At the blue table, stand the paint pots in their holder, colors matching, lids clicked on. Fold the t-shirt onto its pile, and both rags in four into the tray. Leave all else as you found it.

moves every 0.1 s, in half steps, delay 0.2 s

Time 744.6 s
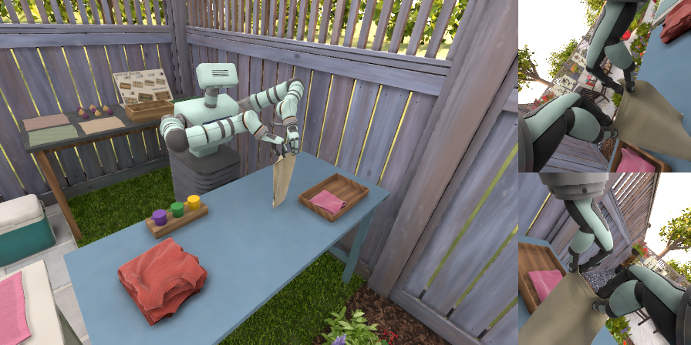C532 R531627486534594492583466456000t513530605i519543606m507542605e430604467 L545627496518596480483523596000t515470606i518457606m507458606e551582600

R547478488493500497500 L551478487495498497500
R549482488495500497500 L551482487495498497500
R550484485495498497500 L551484487495498497500
R548484486495498497500 L551484487495500495500
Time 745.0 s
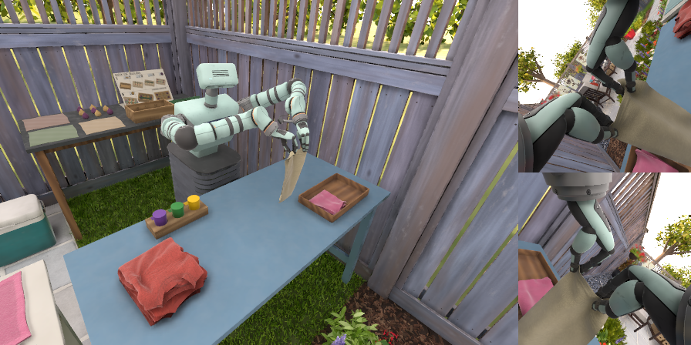C532 R541621483536593488583462458000t513530605i519543606m507542605e437603471 L556622493521595477482527595000t515470606i518457606m507457606e552583599

R546484486495500497500 L549486488495500495500
R543486489495500495500 L545486488495498497500
R533488490 L535488492
R519490493 L522492496
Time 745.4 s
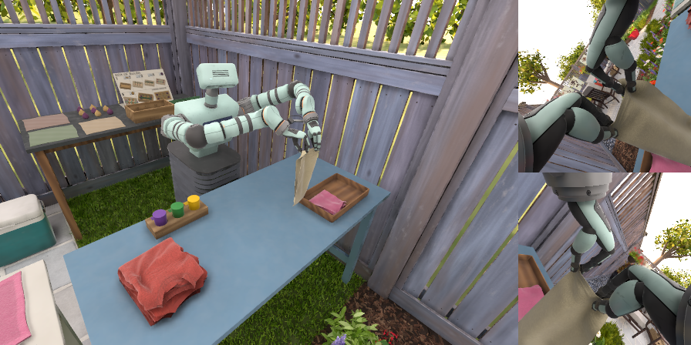C532 R552619480537592486582460460000t513530605i519543606m507542605e446603476 L567619490523594474482530594000t515470606i518457606m507457606e553585598

R506494497498500498500 L508494499
hold
R496498501
L498498500
